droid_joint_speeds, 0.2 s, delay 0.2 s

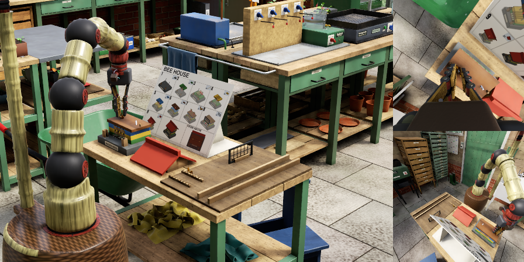R joints -41 17 21 75 0 67 -3, 513 415 127, 0 0 -100, 69 -72 0, 12. Torso joints 53. Base. Camera -760 -1545 952, 60 71 -37, 76 -65 -1

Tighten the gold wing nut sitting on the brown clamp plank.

[-0.01, 0.01, 0.00, -0.01, 0.00, 0.00, 0.00, 1.00, 0.000, 0.000, 0.000, 0.00]
